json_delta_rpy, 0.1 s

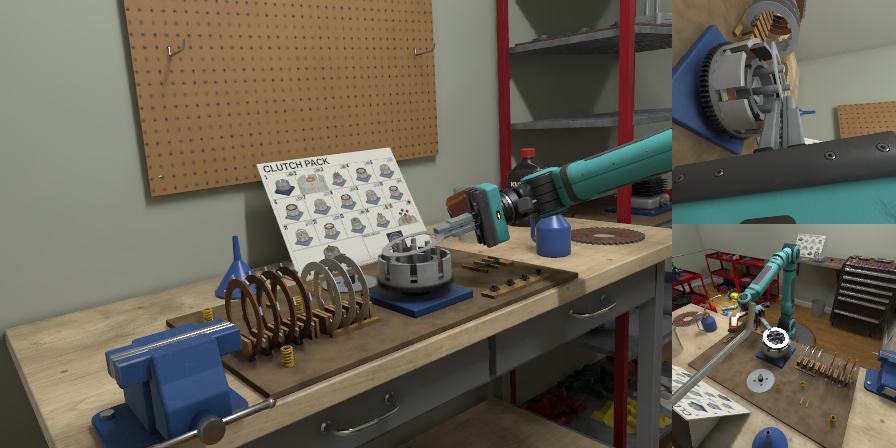R 656 152 134, 45 86 -23, 10 20 97, 1. Camera 3 968 361, 75 -64 -19, -66 -75 -8

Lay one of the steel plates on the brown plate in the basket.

{"arm": {"position": {"x": -0.2, "y": 0.1, "z": -2.6}, "grip": 0.00}}
